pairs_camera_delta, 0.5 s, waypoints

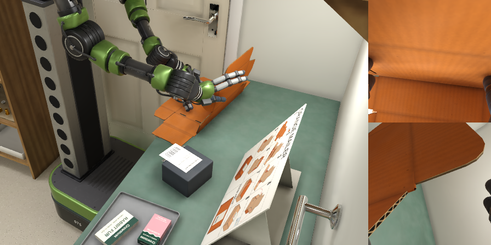R 160 -115 1291, 87 -16 46, 35 -47 -81, 126, tips 0 -75 146, 12 74 147, -12 74 147. L 63 -92 1542, 53 84 6, 62 -44 65, 126, tips 0 75 146, 12 -74 147, -12 -74 147. Base. Camera 908, 2 -78 -62

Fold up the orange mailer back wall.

R: position x=-66 y=-28 z=+43 rotation rx=+0.7 ry=+0.0 rz=+0.0 grip=-1 thumb thumb_x=+0 thumb_y=+1 thumb_z=+0 index index_x=+0 index_y=+0 index_z=+0 middle middle_x=+0 middle_y=+0 middle_z=+0 | L: position x=-1 y=+7 z=+6 rotation rx=+0.0 ry=+0.1 rz=+1.2 grip=-8 thumb thumb_x=+0 thumb_y=-13 thumb_z=+5 index index_x=+0 index_y=+11 index_z=+4 | base forward=+0 left=+0 turn_left=+0.0
